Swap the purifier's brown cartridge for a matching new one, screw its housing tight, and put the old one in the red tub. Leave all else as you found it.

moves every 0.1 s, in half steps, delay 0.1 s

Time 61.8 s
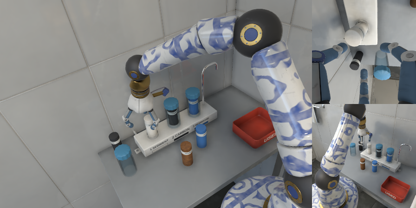C539 R457649401488598513493512401075t500454647i539523647m461523647e537561366

R431508426490460484500
R436510430490462484500
R445510439491466487500
R461512455491474491500
R475514473492482494500
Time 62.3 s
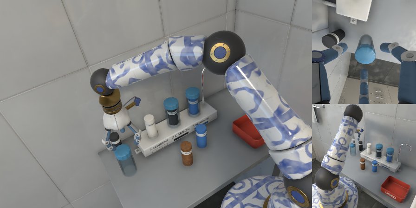C539 R442651384499600502527502404075t500454647i539523647m461523647e521571368

R488512488495490497500
R495504496498496499500
hold
hold
R500500500
R500510500t500505500i496498500m504498500
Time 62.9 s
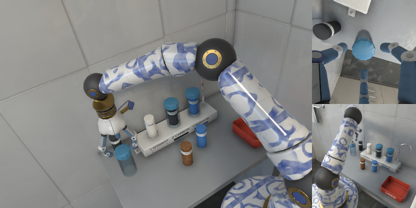C539 R440653382500600500531500405075t500454647i539523647m461523647e519573368

R500528500t500510499i488493498m512493498
R501540503t500502500i498499500m502499500
R502538501t500506499i493496499m506496499
R500524500t500498500i503502501m497502501
R500510500
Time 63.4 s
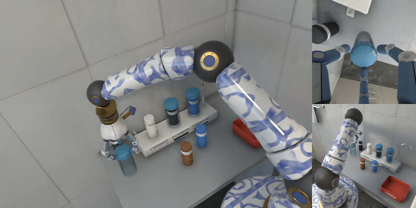C539 R440660383500600500531500405061t500461646i533519646m467519646e518575370

hold
hold
Rt500504500i496497500m504497500
Rt500508500m504497500
Rt500504500m504497500
Rt500504500i495498500m504498500
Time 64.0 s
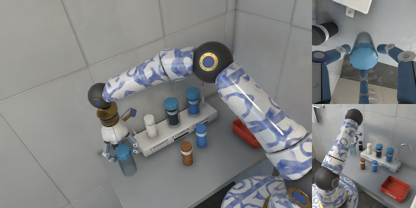C539 R440661383500600500531500405057t500464646i532518647m468518647e518575370

Rt500501500i498499500m501499500
Rt500514496i482490493m518490493
Rt500527489i467481482m533481482
Rt500535482i458476471m542476471
Rt500533483i460478473m540477473
Rt500532485i462478475m539477475
Rt500530486
